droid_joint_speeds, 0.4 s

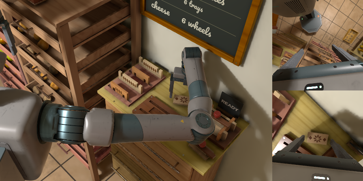R joints 38 71 -30 90 -105 99 15, 525 -614 39, -1 0 -100, -9 -100 0, 117. L joints -30 147 76 125 143 -82 81, 342 118 407, 0 0 -100, 0 100 0, 128. Torso joints 777. Base. Camera -457 -509 1128, 67 9 -74, 13 -99 0

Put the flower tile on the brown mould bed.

[-0.07, -0.01, -0.01, -0.01, -0.02, -0.09, -0.01, 0.09, 0.00, 0.00, 0.00, 0.00, 0.00, 0.00, 0.00, 0.00, 0.000, 0.000, 0.000, 0.000]
